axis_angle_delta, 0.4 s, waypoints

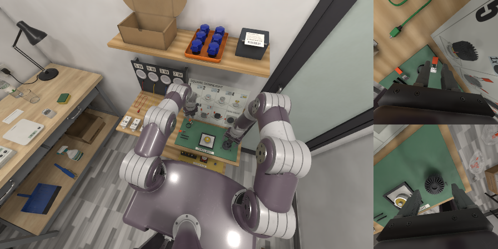R 435 -135 942, 0 -1 -100, -33 -94 1, 76. L 562 176 910, 0 0 -100, 69 -72 0, 29. Base. Camera 9 21 1763, 49 16 -86, 31 -95 0

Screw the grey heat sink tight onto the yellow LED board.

right position: 0.1 0.3 -5.2; rotation: 0.04 -0.11 0.99 4.6
left position: 0.0 0.0 0.0
base: 0.0 0.0 0.0
